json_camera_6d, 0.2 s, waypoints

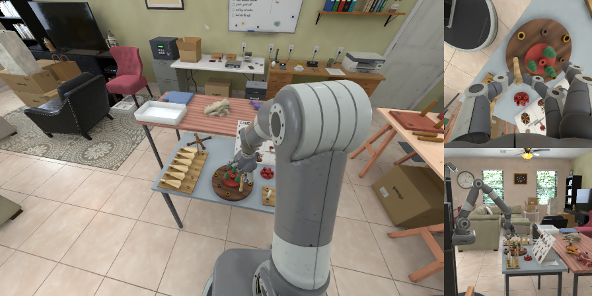R 109 144 824, -2 68 74, -46 -66 59, 12, tips 0 -19 175, 30 95 176, 0 16 177, -30 103 173. Base. Head 1 44. Camera 863, 0 -72 -70
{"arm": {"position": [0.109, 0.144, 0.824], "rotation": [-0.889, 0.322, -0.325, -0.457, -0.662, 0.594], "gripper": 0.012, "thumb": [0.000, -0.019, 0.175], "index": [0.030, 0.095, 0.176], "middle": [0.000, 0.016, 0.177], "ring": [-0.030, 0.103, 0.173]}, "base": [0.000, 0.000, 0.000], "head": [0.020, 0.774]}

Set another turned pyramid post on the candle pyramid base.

{"arm": {"position": [0.109, 0.154, 0.832], "rotation": [-0.889, 0.321, -0.325, -0.457, -0.661, 0.595], "gripper": 0.000, "thumb": [0.000, 0.005, 0.164], "index": [0.030, 0.095, 0.176], "middle": [0.000, -0.021, 0.158], "ring": [-0.030, 0.108, 0.170]}, "base": [0.000, 0.000, 0.000], "head": [0.020, 0.774]}
